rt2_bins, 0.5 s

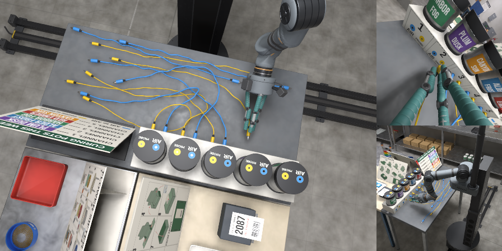R 532 267 81, 86 3 -51, 51 3 86, 15. Base. Camera 773 46 1058, -20 -1 -98, -19 98 3

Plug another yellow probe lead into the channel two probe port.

0 147 123 105 128 127 117 255 128 128 128
